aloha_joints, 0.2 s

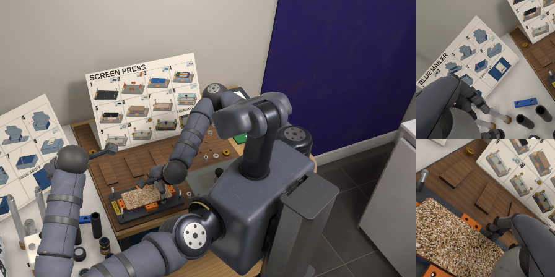R joints 87 9 -107 120 52 -104 134, 402 -1 45, 0 -2 -100, 93 -37 1, 78, tips 15 0 124, 24 93 125, 6 93 125, -10 41 62, -22 40 56. L joints 130 84 -93 127 97 -85 32, 400 310 321, -1 0 -100, -97 25 0, 14, tips 15 -27 124, 15 -67 125, 6 -43 74, -10 -40 66, -21 -39 60. Torso joints 639. Base. Camera -383 739 1311, 46 -57 -68, -73 -67 7
[2.263, 1.463, -1.617, 2.225, 1.701, -1.477, 0.552, 0.14, 0.015, -0.027, 0.124, 0.015, -0.067, 0.125, 0.006, -0.043, 0.074, -0.010, -0.040, 0.066, -0.021, -0.039, 0.060, 1.511, 0.159, -1.863, 2.099, 0.911, -1.818, 2.340, 0.82, 0.015, 0.000, 0.124, 0.024, 0.093, 0.125, 0.006, 0.093, 0.125, -0.010, 0.041, 0.062, -0.022, 0.040, 0.056, 0.639, 0.000, 0.000, 0.000]

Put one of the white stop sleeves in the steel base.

[2.263, 1.463, -1.617, 2.225, 1.701, -1.477, 0.552, 0.14, 0.015, -0.026, 0.124, 0.015, -0.067, 0.125, 0.006, -0.043, 0.073, -0.010, -0.040, 0.066, -0.021, -0.039, 0.059, 1.513, 0.159, -1.861, 2.099, 0.913, -1.819, 2.339, 0.82, 0.015, 0.000, 0.124, 0.024, 0.093, 0.125, 0.006, 0.093, 0.125, -0.010, 0.041, 0.064, -0.022, 0.040, 0.058, 0.639, 0.000, 0.000, 0.000]
